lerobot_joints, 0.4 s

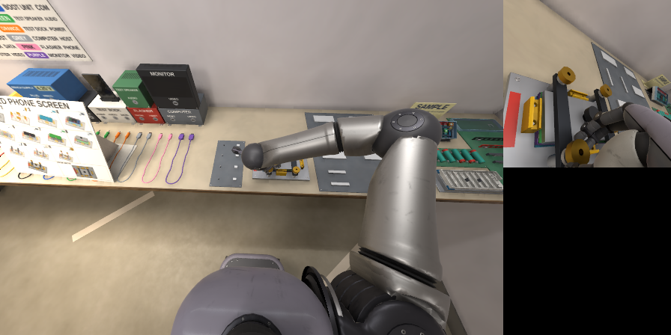R joints 109 23 57 115 69 86 -42, 455 -52 64, 0 1 -100, 71 -70 0, 20, tips 10 21 104, 20 54 105, 6 54 105, -9 36 47. Torso joints 763. Base. Head 2 58. Camera 119 2 597, 53 2 -85, 4 -100 0
{"j1.pos": 108.9, "j2.pos": 22.9, "j3.pos": 57.0, "j4.pos": 115.0, "j5.pos": 68.8, "j6.pos": 86.1, "j7.pos": -41.7, "grip.pos": 25, "thumb_x.pos": 10.3, "thumb_y.pos": 21.3, "thumb_z.pos": 104.3, "index_x.pos": 19.7, "index_y.pos": 53.9, "index_z.pos": 104.9, "middle_x.pos": 5.6, "middle_y.pos": 53.6, "middle_z.pos": 104.5, "ring_x.pos": -8.6, "ring_y.pos": 36.1, "ring_z.pos": 47.2, "t1.pos": 762.8, "forward.pos": 0.0, "left.pos": 0.0, "turn_left.pos": 0.0, "pan.pos": 2.4, "tilt.pos": 57.9}

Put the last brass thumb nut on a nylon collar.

{"j1.pos": 112.8, "j2.pos": 31.6, "j3.pos": 51.7, "j4.pos": 124.0, "j5.pos": 53.9, "j6.pos": 70.1, "j7.pos": -63.3, "grip.pos": 33, "thumb_x.pos": 11.2, "thumb_y.pos": 17.4, "thumb_z.pos": 104.3, "index_x.pos": 19.7, "index_y.pos": 57.1, "index_z.pos": 104.9, "middle_x.pos": 5.7, "middle_y.pos": 57.6, "middle_z.pos": 104.6, "ring_x.pos": -8.6, "ring_y.pos": 36.2, "ring_z.pos": 47.2, "t1.pos": 762.9, "forward.pos": 0.1, "left.pos": 0.0, "turn_left.pos": 0.0, "pan.pos": 2.5, "tilt.pos": 57.9}
